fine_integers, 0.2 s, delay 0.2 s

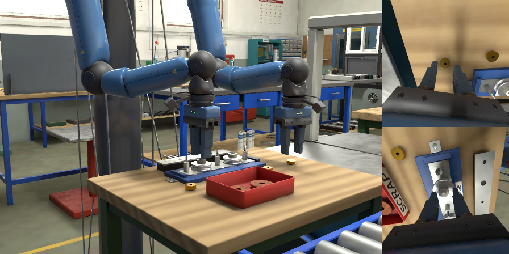R 409 -34 941, 0 0 -100, -100 0 0, 33. L 486 236 926, 0 0 -100, -23 -97 0, 36. Base. Camera 1235 -698 1191, -78 60 -17, 61 80 0
40904,-3446,94147,22186,-22218,-57,3270,48628,23596,92576,31175,-3643,-26,3570,0,0,0

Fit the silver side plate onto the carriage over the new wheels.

34876,159,95152,22174,-22212,-41,5270,48609,23601,92585,31175,-3642,-23,3570,1,-10,-2
